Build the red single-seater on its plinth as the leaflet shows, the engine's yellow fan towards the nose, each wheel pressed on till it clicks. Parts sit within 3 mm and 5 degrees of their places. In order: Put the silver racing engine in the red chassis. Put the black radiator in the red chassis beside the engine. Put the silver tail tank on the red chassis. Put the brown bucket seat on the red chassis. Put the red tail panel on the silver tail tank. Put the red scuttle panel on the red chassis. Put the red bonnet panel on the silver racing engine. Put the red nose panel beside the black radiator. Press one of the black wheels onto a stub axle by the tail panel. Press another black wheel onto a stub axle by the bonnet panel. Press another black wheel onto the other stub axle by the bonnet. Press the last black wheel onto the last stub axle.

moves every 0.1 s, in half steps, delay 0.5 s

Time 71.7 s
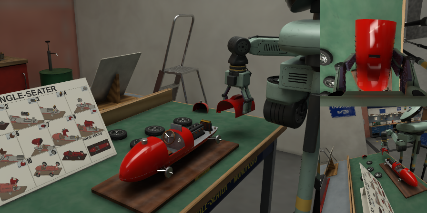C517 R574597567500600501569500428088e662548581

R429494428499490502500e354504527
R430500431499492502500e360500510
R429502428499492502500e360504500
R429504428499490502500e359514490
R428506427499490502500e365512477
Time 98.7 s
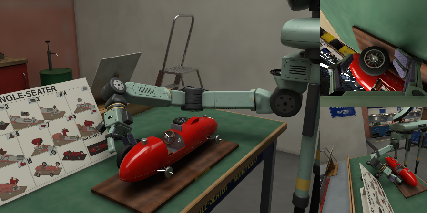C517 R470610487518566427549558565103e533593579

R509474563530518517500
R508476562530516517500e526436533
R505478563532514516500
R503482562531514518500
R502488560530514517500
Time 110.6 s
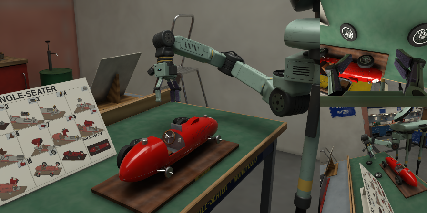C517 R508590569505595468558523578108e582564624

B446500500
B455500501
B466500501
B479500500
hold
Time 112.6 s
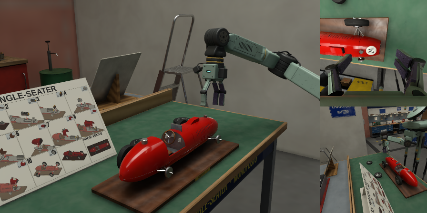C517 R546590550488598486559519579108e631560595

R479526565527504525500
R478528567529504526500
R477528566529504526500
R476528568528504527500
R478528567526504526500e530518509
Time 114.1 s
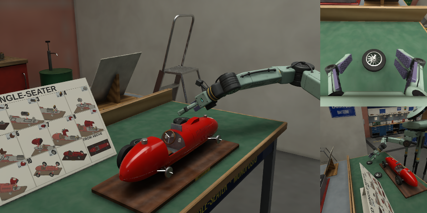C517 R529610599435558549560500580108e652573604

R484540514
R480554516
R487548509
R495530504
R499514502
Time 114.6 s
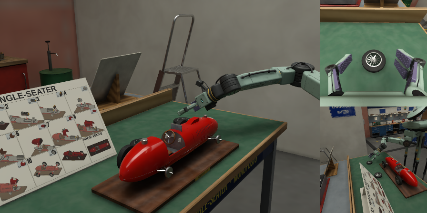C517 R529610599435557550560500580108e652573604

hold
hold
hold
hold
hold
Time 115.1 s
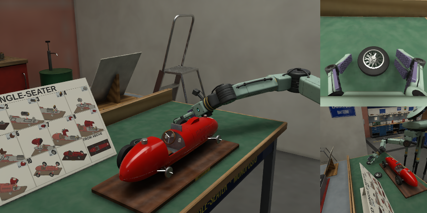C517 R525621602435557550560500580108e650580604

hold
R499500502
hold
hold
hold
R500500500500500500464
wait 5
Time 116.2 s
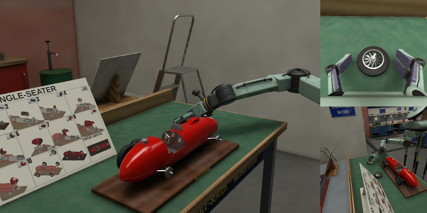C517 R525621602435557550560500580108e650580604

hold
hold
hold
hold
hold
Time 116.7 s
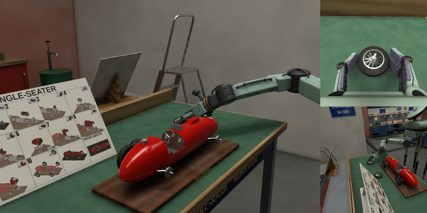C517 R525621602435557550560500580083e650580604

hold
R519476493498512496500
R538454489493522493500
R551460483490530489500
R556482484489534488500e485466493
R555496481486534489500e481476493
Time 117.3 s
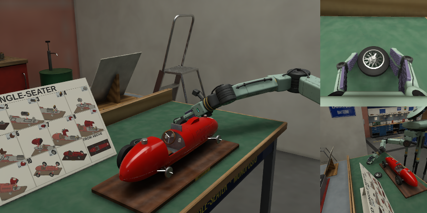C517 R525621602435557550560500580083e650580604

R558496480486536489500e484482495
R560496481486536489500e486488496
R557498482485534490500e489490495
R558498480484536492500e491490496
R558498480484536492500e496476495
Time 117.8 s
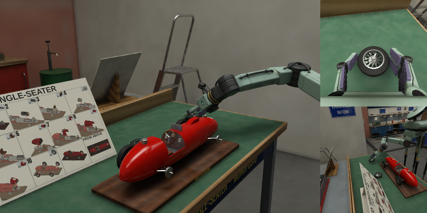C517 R537614599452566558577500564083e648573603

R558496480483536494500e504452491
R558496480483534494500e511438486
R558496480482534495500e515458491
R558496480482536498500
R558498480482536498500e519492500
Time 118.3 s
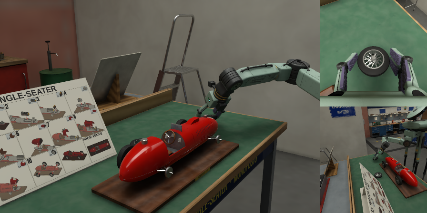C517 R554614593479578559594501533083e646568602

R556498479482534498500e527472496
R556496479483534501500e531476496
R556496479482536503500e535492501
R553498480482536503500e536504504
R550498478482534503500e534510506
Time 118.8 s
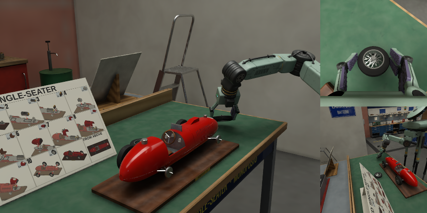C517 R568613588497586550600501505083e649560600

R545496474483534504500e534508506
R541496474482536505500e534508503
R533498471484536506500e529508502
R525498469483534508500e528508501
R520496465485534509500
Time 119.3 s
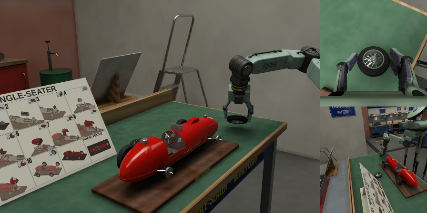C517 R583612582509594533596501471083e659557601

R516496465485534509500
R508496462486534510500
R502498461485534512500
R495496459487534513500
R490496456489534514500e508496498
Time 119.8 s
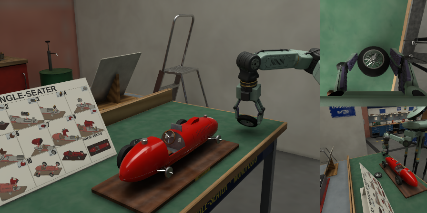C517 R591611575511598518583501445083e666559601

R483496453489534514500e501492498
R478496453490534515500e496498500
R472496451490534515500e485512505
R470496450492534516500
R469496449494532517500
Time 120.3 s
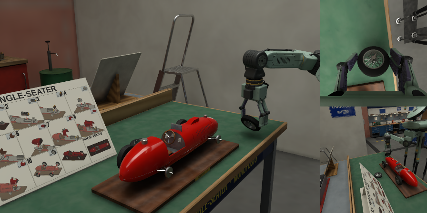C517 R592610563502600502559501419083e671560601

R469496449494532517500
R469496449495534518500
R469496452496534517500
R469494452498534518500
R469494452498534518500e456490495
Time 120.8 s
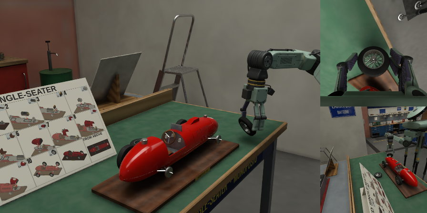C517 R585609550488599497531501405083e667560601

R469494449500534519500e440500497
R469496449501534517500e426502493
R468496451503534518500e422494485
R469496452503534518500e413498480
R471494453504534517500e400506474
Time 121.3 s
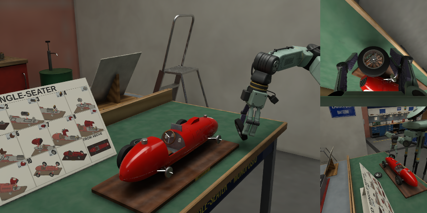C517 R576608537472596501499501400083e658554599

R471494453505534515500e392508464
R468496451506534516500e397484446
R468500453508534517500e409464434
R469514459509530515500e408490436
R471526464506526513500e415512443
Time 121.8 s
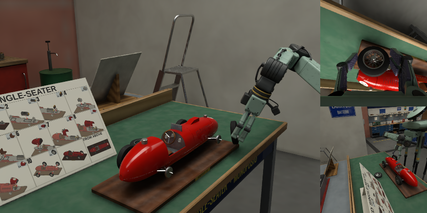C517 R569607525460591513471500404083e641554596

R482522479503516507500e449512465
R494506494
hold
hold
R496502507
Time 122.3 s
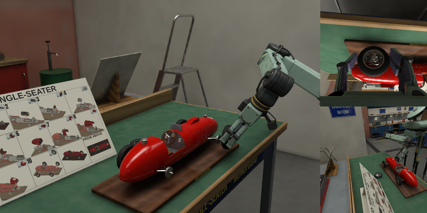C517 R560609513455583532443500418083e614551582

R490502512502500501500
R486502515
R485500512
R486500510
R489500510
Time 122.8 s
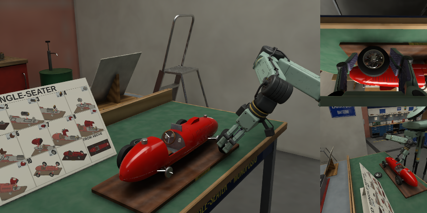C517 R559611512454582534440500420083e608553578

R490500508
R488500511
hold
R489500510
hold
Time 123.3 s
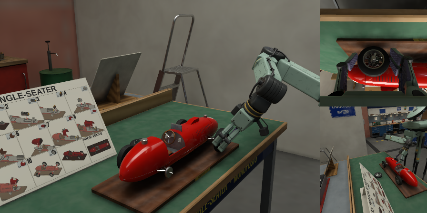C517 R555611515454582535440500420083e609554580

hold
hold
R495500504
R500500500
R504500498
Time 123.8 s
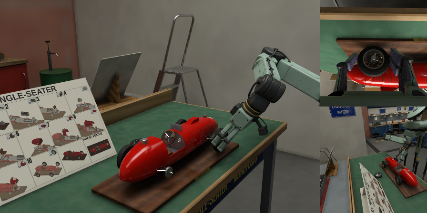C517 R555611515455582534440500420083e610554580

R505500496
R506500494
hold
hold
R506500494498500499520
hold
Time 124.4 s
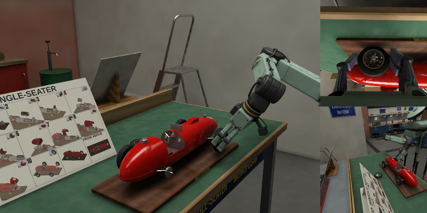C517 R555611515454582535440501420083e609554580

hold
hold
hold
hold
hold
hold
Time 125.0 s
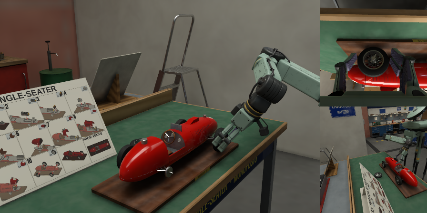C517 R555611514454582535440500420095e609554580

R516458489e507474493
R531416477e511454483
R538396474500502500500e513450480
R532404480498504496500e511458483
R508428505491512487500
R485454531486522481505
R470480550481526478500
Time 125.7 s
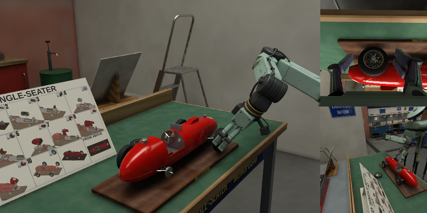C517 R558605513454582534440500420103e610549578

R464494556478528479500
R463498557479528481500
R462498556479526481500
R463496554478526483500
R461498553476526485500e505516510
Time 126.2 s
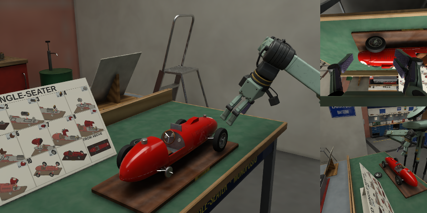C517 R561587513463587533434500425104e613545577

R462500552475526487500e513496506
R460498551475526487500e509494504
R459498545474526488500e498508503
R455502540473526490500e487522501
R451506535472526492500e482526498
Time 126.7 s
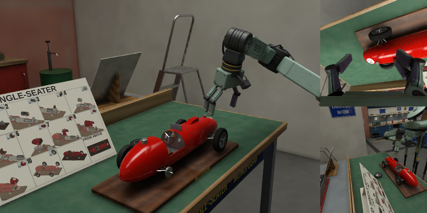C517 R550585529489598518416500446108e614553583

R450506530474526493500
R450508522474526495500
R447510520472526496500
R444510516471526498500
R442512513472526499500
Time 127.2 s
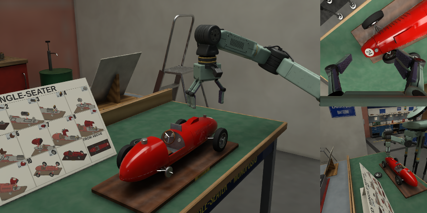C517 R540585540502600497406501465108e614554584

R440514504474526500500
R435516501471528500500
R435518498472526503500
R432520494471526505500
R433518493472526506500e478526486
